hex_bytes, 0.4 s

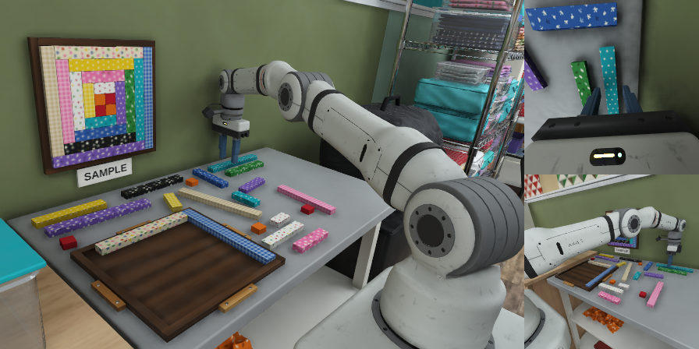R -65 401 1124, 0 100 0, -77 0 64, 40. Base. Camera 434, 4 37 93, 100 -9 0

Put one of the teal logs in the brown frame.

7F67FB855800800800D18800800800
